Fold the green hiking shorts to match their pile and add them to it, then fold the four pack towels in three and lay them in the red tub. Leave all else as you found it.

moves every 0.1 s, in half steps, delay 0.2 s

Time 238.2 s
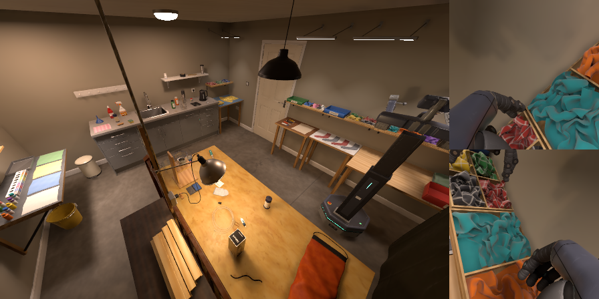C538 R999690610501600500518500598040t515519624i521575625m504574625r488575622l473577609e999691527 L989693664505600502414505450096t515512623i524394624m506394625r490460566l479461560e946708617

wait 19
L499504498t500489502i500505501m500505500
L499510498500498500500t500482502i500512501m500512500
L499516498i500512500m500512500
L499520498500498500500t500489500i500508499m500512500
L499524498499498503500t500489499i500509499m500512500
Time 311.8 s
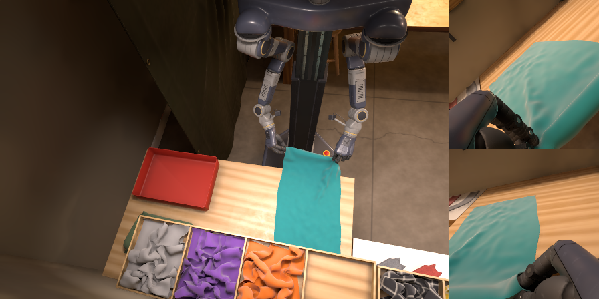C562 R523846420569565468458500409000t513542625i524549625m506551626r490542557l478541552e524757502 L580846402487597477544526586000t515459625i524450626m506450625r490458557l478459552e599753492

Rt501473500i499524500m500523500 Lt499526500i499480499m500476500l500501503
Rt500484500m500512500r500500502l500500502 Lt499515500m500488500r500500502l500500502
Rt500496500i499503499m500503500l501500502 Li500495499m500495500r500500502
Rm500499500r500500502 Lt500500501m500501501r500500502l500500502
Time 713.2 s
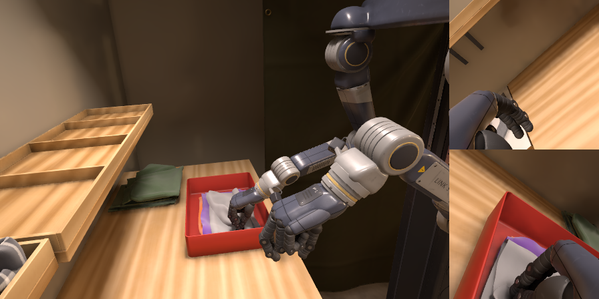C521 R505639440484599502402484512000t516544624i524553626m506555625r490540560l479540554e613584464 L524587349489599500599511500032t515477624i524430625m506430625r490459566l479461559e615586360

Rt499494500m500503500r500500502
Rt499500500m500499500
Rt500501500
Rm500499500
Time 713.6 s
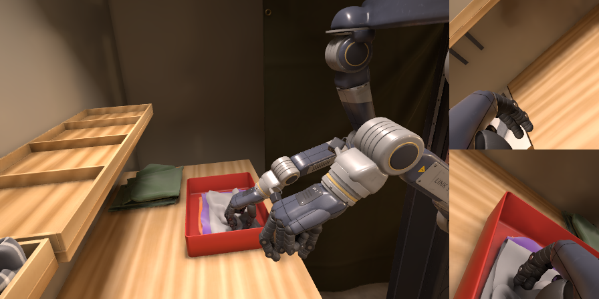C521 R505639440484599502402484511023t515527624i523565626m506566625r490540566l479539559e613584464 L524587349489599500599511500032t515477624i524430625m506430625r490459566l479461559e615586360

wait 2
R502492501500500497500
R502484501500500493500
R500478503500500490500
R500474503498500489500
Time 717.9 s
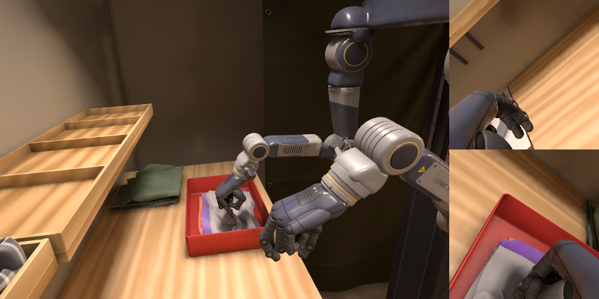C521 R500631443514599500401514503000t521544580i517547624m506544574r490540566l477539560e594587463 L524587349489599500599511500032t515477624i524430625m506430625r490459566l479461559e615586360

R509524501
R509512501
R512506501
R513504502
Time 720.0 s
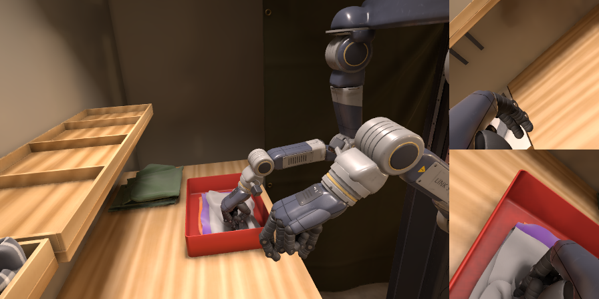C521 R503642443514599500401514503000t521544581i517548625m506544574r490540566l477539560e597587463 L524587349489599500599511500032t515477624i524430625m506430625r490459566l479461559e615586360

R483498490i500499500
R483498490i499500500
R483498490
R484498488i500499500
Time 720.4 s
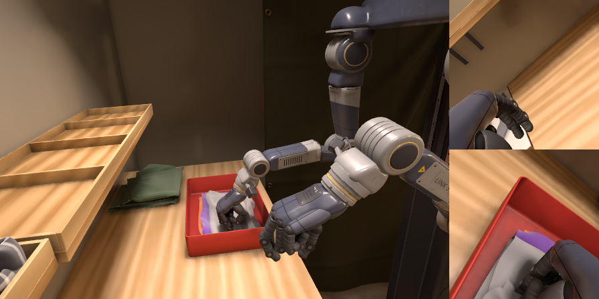C521 R499642441514599500401514503000t521544581i517548625m506544574r490540566l477539560e593587463 L524587349489599500599511500032t515477624i524430625m506430625r490459566l479461559e615586360

R484498488i500501500
R485498490
hold
Ri500499500
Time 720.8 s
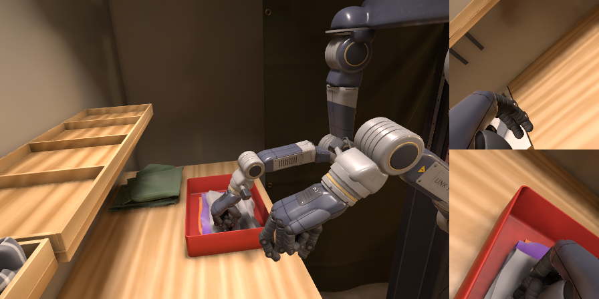C521 R495642438514599500401514503000t521544580i517547624m506544574r490540566l477539560e588587463 L524587349489599500599511500032t515477624i524430625m506430625r490459566l479461559e615586360

Ri500498500
Ri500499500
Ri500501500
R500498500
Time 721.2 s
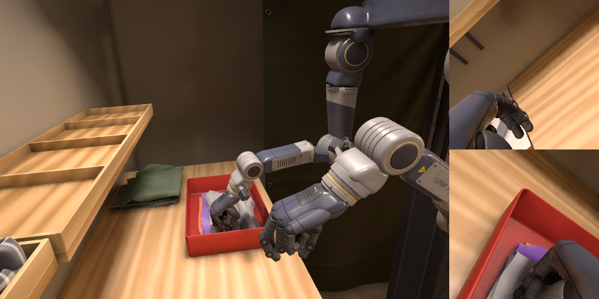C521 R495642438514599500401514503000t521544580i517547624m506544574r490540566l477539560e588587463 L525587349489599500599511500032t515477624i524430625m506430625r490459566l479461559e615586360

R500490500
R500480500
R501470498
R500464497501500498500
R499460492500500497500
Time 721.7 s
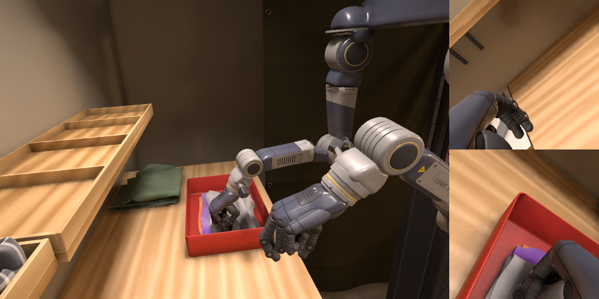C521 R494638438514599499401514503000t521544580i518546624m506544574r490540566l477539560e588587463 L524587349489599500599511500032t515477624i524430625m506430625r490459566l479461559e615586360

R499458487499500494500
R497458483500500493500
R496460478
R497466476501500496500
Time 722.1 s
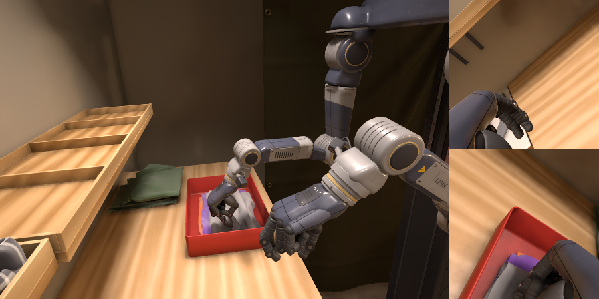C521 R493629435517599500402517503000t521544580i518546624m506544574r490540566l477539560e583587462 L524587349489599500599511500032t515477624i524430625m506430625r490459566l479461559e615586360

R497470476499500494500
R498476479
R499484484500500497500
R500490493
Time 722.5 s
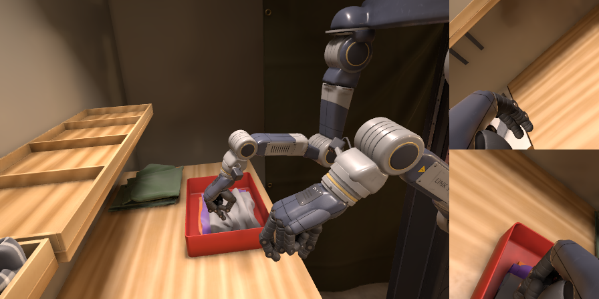C521 R493623430520598499402520503000t521544580i518546624m506544574r490540566l477539560e577586462 L524587349489599500599511500032t515477624i524430625m506430625r490459566l479461559e615586360

hold
hold
hold
R500500510
R499500522
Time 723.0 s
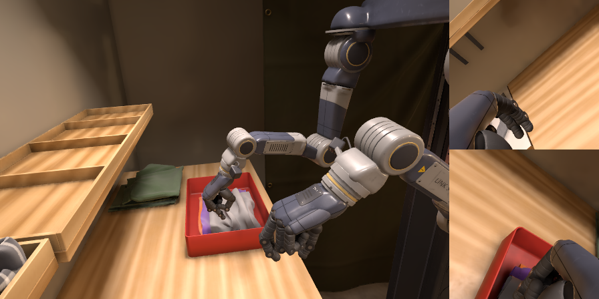C521 R493622429521598499402521503000t521544580i518546624m506544574r490540566l477539560e576586461 L524587349489599500599511500032t515477624i524430625m506430625r490459566l479461559e615586360

R497502535
R498504545
R500508549501500498500
R499514550
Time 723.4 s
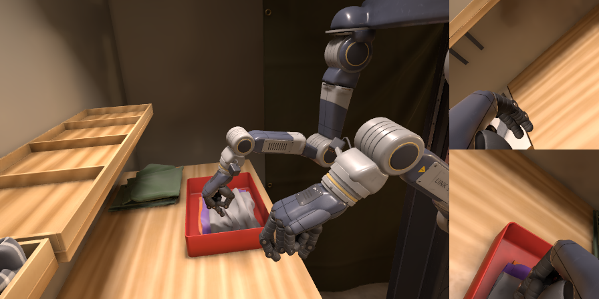C521 R492622436521598499402521503000t521544580i518546624m506544574r490540566l477539560e578586462 L524587349489599500599511500032t515477624i524430625m506430625r490459566l479461559e615586360

R499520550
R499526546498500499500
R502534538
R503542531
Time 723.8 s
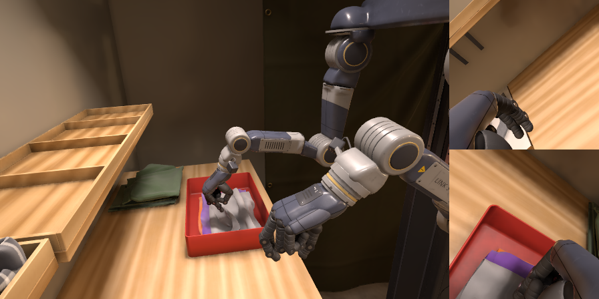C521 R491627447522597499403522503000t521544580i518546624m506544574r490540566l477539560e580587463 L524587349489599500599511500032t515477624i524430625m506430625r490459566l479461559e615586360

R503544520
R506542512
R509534509502500501500
R509524504
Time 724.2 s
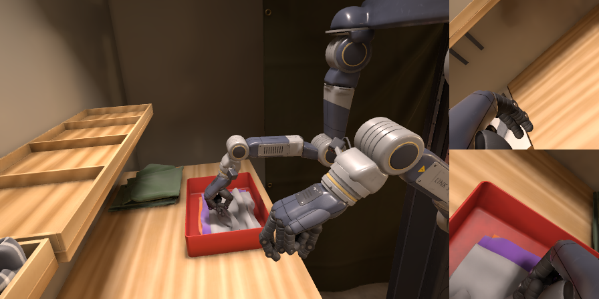C521 R492636452523597499403523503000t521544580i518546624m506544574r490540566l477539560e582587463 L524587349489599500599511500032t515477624i524430625m506430625r490459566l479461559e615586360

R509510501
R512504501
R512502501
R514504500
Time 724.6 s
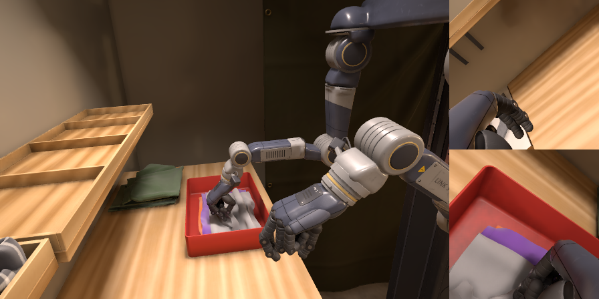C521 R494640452522597500403522503000t521544580i518546624m506544574r490540566l477539560e585587463 L524587349489599500599511500032t515477624i524430625m506430625r490459566l479461559e615586360

R512506501
R509510501
R506510502
R503508500
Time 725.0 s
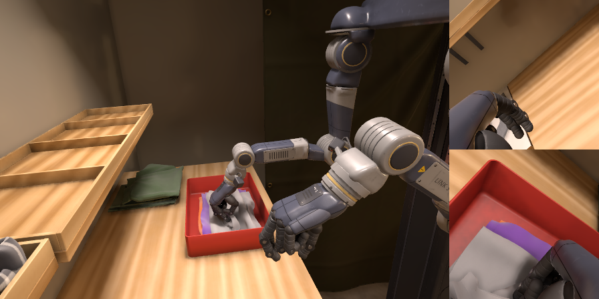C521 R496642453522597500403522503000t521544580i518546624m506544574r490540566l477539560e587587463 L524587349489599500599511500032t515477624i524430625m506430625r490459566l479461559e615586360

hold
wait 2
R500500500
R496500499
R492500497
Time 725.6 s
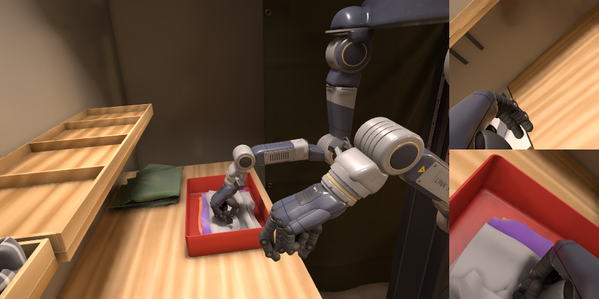C521 R496643452522597500403522503000t521544580i518546624m506544574r490540566l477539560e587587463 L524587349489599500599511500032t515477624i524430625m506430625r490459566l479461559e615586360

R491500496
R486498495
R483498496
R483498496
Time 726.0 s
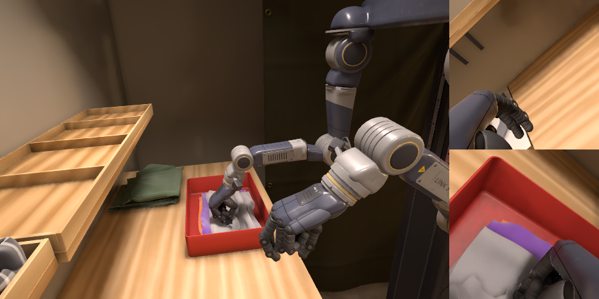C521 R494643452522597500403522503000t521544580i518546624m506544574r490540566l477539560e584587463 L524587349489599500599511500032t515477624i524430625m506430625r490459566l479461559e615586360

R483498496
R485498494
R486498495
R486498495
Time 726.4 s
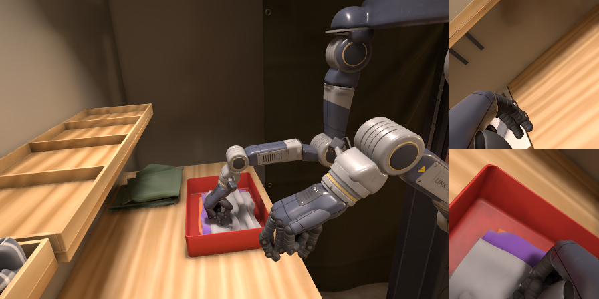C521 R490643451523597500403523503000t521544580i518546624m506544574r490540566l477539560e580587463 L524587349489599500599511500032t515477624i524430625m506430625r490459566l479461559e615586360

R486498495
R488498496
R491498496
hold
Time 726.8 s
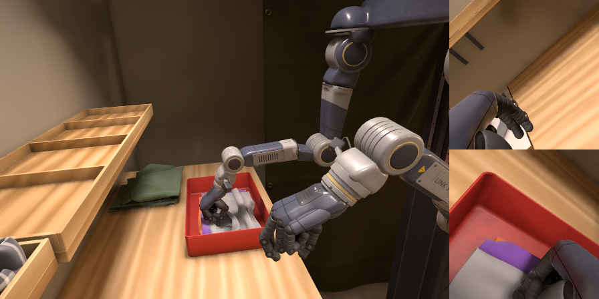C521 R486643450522597500403522503000t521544580i518545624m506544574r490540566l477539560e577586463 L524587349489599500599511500032t515477624i524430625m506430625r490459566l479461559e615586360

hold
hold
R502482501i499503501
R503464500
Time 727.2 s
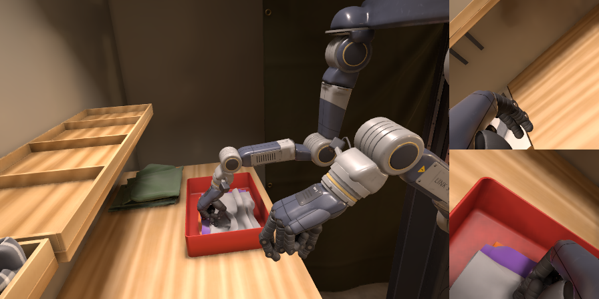C521 R485643449522597500403522503000t521544580i518545624m506544574r490540566l477539560e576586463 L524587349489599500599511500032t515477624i524430625m506430625r490459566l479461559e615586360

R504452498500508500500
R507446497500514500500
R508448499499520502500i500501500
R511454498500522503500
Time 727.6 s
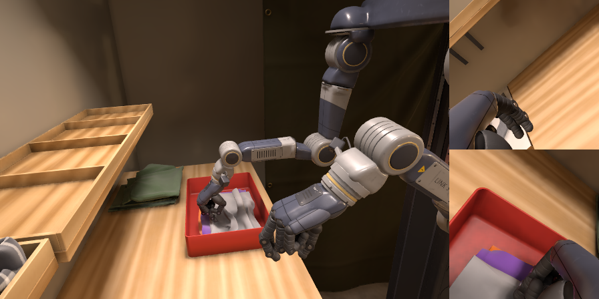C521 R485635449522598499403522507000t521544580i517547624m506544574r490540566l477539560e576586463 L524587349489599500599511500032t515477624i524430625m506430625r490459566l479461559e615586360

R510466497502518501500
R510478497500514500500
R506488499500508500500i500502501
hold
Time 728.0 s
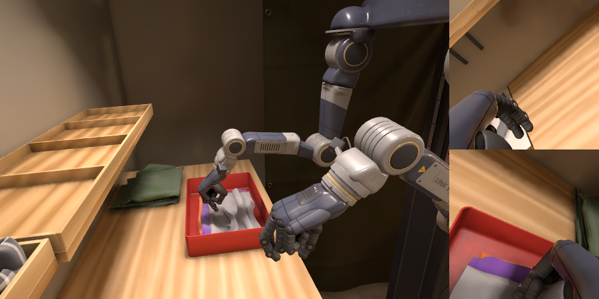C521 R487626448520598496404521521000t521544580i518546624m506544574r490540566l477539560e577586462 L525587349489599500599511500032t515477624i524430625m506430625r490459566l479461559e615586360

hold
hold
Rt500500502i499503501m500500501
Rt499498518i499517504m499501512
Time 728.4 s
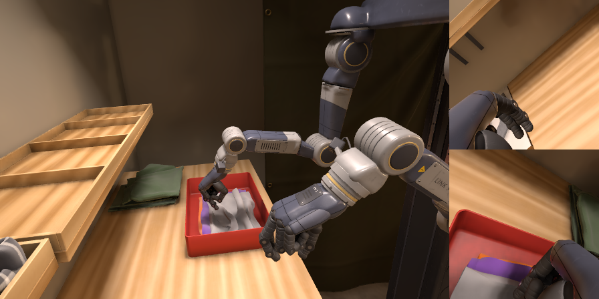C521 R487625448520598495405521523000t521544581i518548625m506544574r490540566l477539560e577586462 L524587349489599500599511500032t515477624i524430625m506430625r490459566l479461559e615586360

Rt496481538i501538504m498512532
Rt495458540i504544501m499541546l501500500
Rt495448523i505535497m501554537
Rt498463506i506523495m502548516
Rt499482499m501527502
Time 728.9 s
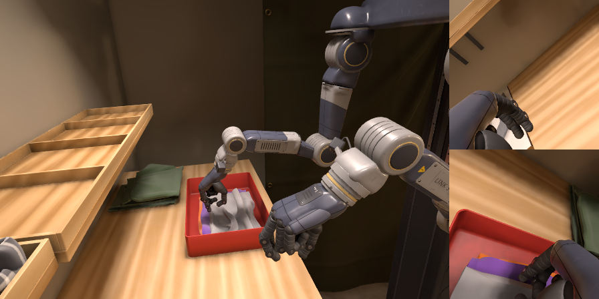C521 R487625448520598495405521523047t517517623i519589628m504568618r490540566l478539560e577586462 L524587349489599500599511500032t515477624i524430625m506430625r490459566l479461559e615586360

Rt500493498
hold
Rm500501500
R503498500500504500500t499512501i500494500m500492500
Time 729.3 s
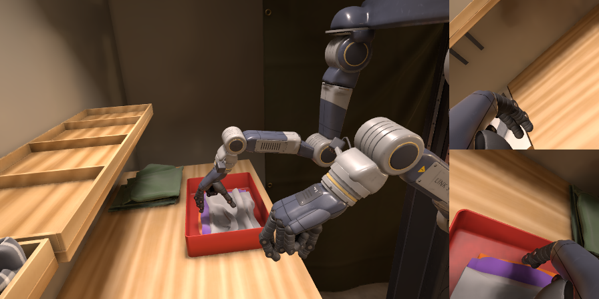C521 R487625448520598495405521523096t515489623i524601626m506606625r490540566l478539560e577586462 L524587349489599500599511500032t515477624i524430625m506430625r490459566l479461559e615586360

R504496501500510500500t499517502i500491500m500488500
R506494502500516503500t500516501i500491500m500489500
R509492501500522503500t500512500i500491499m500488500
R509490501503526502500t500512500i500490500m500488500
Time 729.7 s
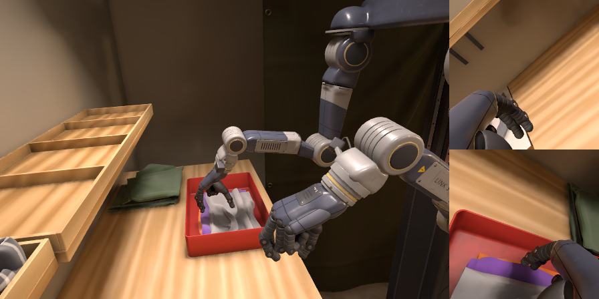C521 R488624448520598494406520528079t515501625i524594626m506597625r490540566l478539560e577586462 L524587349489599500599511500032t515477624i524430625m506430625r490459566l479461559e615586360

R509490501503530502500t500514500i500490500m500488500
R510492500502532504500t500512500i500489500m500488500
R512494501502532504500t500508500i500489500m500488500
R512494501502532501500t500502500i500495500m500495500
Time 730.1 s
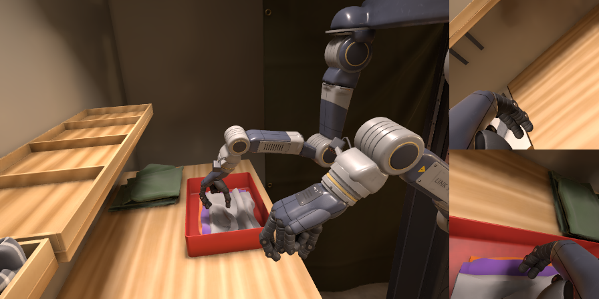C521 R489623448516598492414518548050t515517625i524582626m506582626r490540566l478539560e578586461 L524587349489599500599511500032t515477624i524430625m506430625r490459566l479461559e615586360

R509494501502532501500t500502500i500495500m501495500
R507496500502530504500t501508499i500495499m500495499r500500499l501501499
R509498501502530504500t500501500i500497500m500497500r501500500l501501500
R509498501503532502500
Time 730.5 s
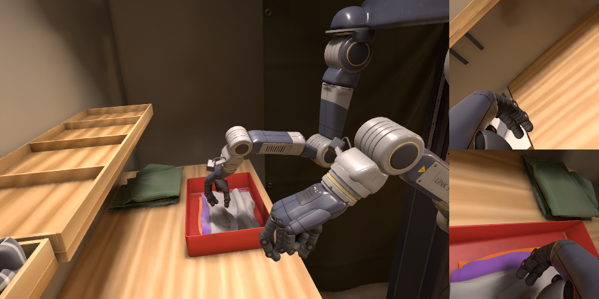C521 R491622448511599490428515568036t515522625i524573626m506573626r490540566l478539560e577586461 L524587349489599500599511500032t515477624i524430625m506430625r490459566l479461559e615586360

R509500501504532501500i500501500m500501500r500500501
R508500499504530501500
R507500500503532502500
R507500500502532501500
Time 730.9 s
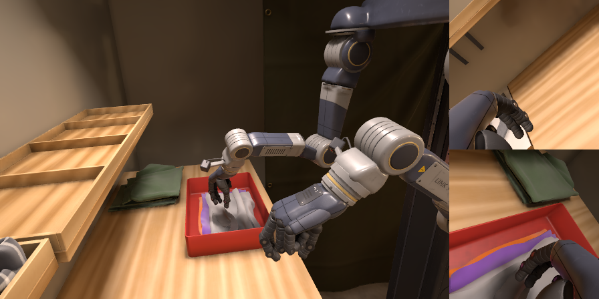C521 R492622449507599490446512584033t515523625i524571625m506571625r490540566l479539560e574586459 L524587349489599500599511500032t515477624i524430625m506430625r490459566l479461559e615586360

R507500500503532500500
R506500499504530501500
R506500499503528502500
R506500499502524501500
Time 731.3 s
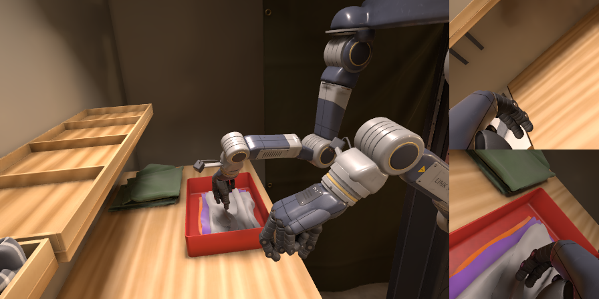C521 R493622448504600492469509595034t515522625i524571625m506571625r490540566l479540560e571585457 L524587349489599500599511500032t515477624i524430625m506430625r490459566l479461559e615586360

R506500499503518500500
R504500501503512500500
hold
hold
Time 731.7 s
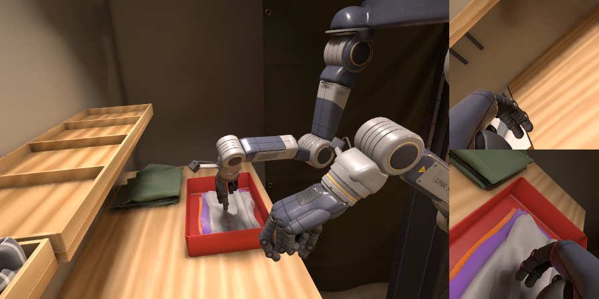C521 R494622448501600493485507599034t515522625i524571625m506571625r490540566l479540560e568584456 L524587349489599500599511500032t515477624i524430625m506430625r490459566l479461559e615586360

hold
R503500500499494502500t500498500i500501500m500502500
R503500500499486502500
R506500499498480499500i500501500
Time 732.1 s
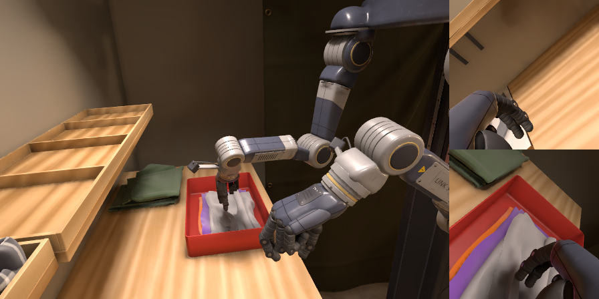C521 R494622448501600493484507598034t515522625i524572625m506572625r490540566l479540560e569584456 L524587349489599500599511500032t515477624i524430625m506430625r490459566l479461559e615586360

R504498498498474499500
R506500499500470500500
R506500499500470500500
R506500499500470500500
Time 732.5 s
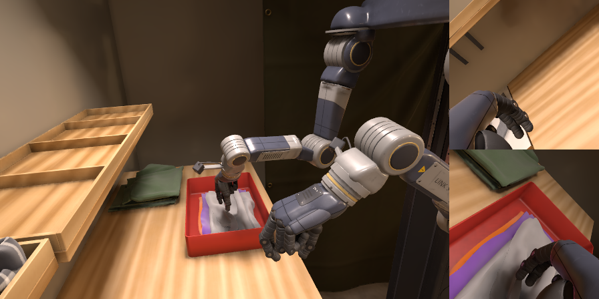C521 R495623448503600493466508594037t515521625i524572625m506573625r490540566l479540560e573585458 L524587349489599500599511500032t515477624i524430625m506430625r490459566l479461559e615586360

R504500498499468502500
R504500498499468502500
R507500497500468500500
R507502497500468500500
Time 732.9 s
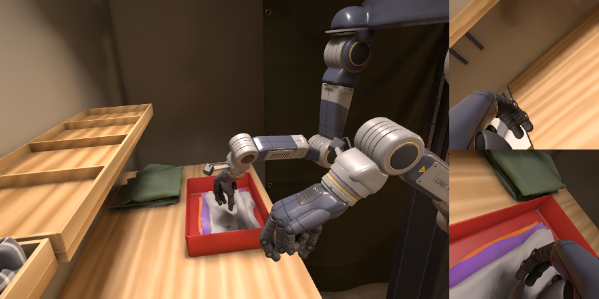C521 R496623447505600494444508583037t515521625i524572625m506573625r490540566l479540560e579587460 L524587349489599500599511500032t515477624i524430625m506430625r490459566l479461559e615586360

R506502499498468499500
R504502498498468499500
R504502498499470502500
R506502499499470502500
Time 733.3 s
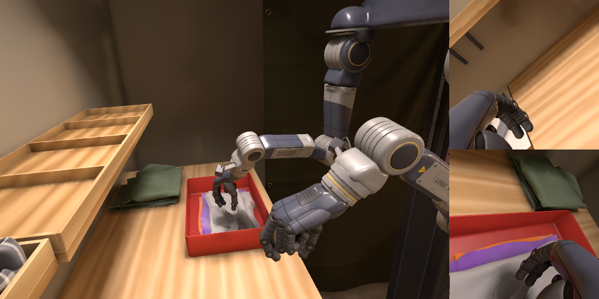C521 R496623447507600495425509566037t515521625i524572625m506573625r490540566l479540560e584587461 L524587349489599500599511500032t515477624i524430625m506430625r490459566l479461559e615586360

R506500499499468502500
R507504497500468500500
R507504497502470501500
R504506498500470503500
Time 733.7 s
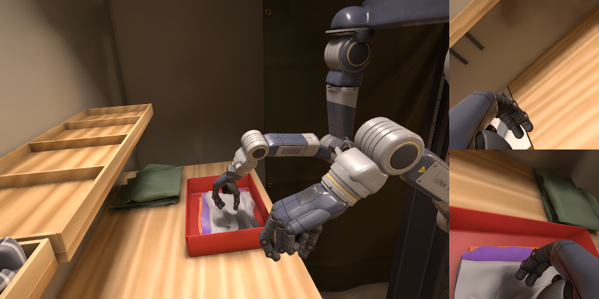C521 R497624446508600496412509546037t515521625i524572625m506573625r490540566l479540560e590587462 L524587349489599500599511500032t515477624i524430625m506430625r490459566l479461559e615586360

R504506498499468502500
R506508499499468502500
R507512497499468502500
R507516497500468500500
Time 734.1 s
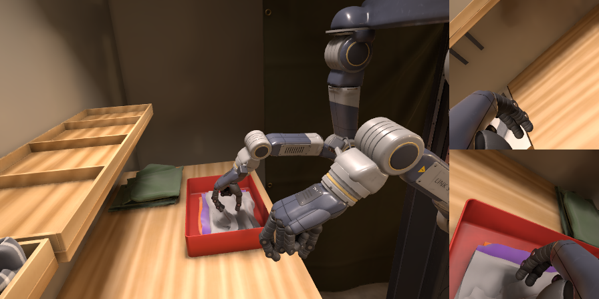C521 R498626446507600498403508523037t515521625i524572625m506573625r490540566l479540560e594587463 L524587349489599500599511500032t515477624i524430625m506430625r490459566l479461559e615586360

R506518499502470501500
R506526499500476503500
R507536497499482502500
R504538498500488500500
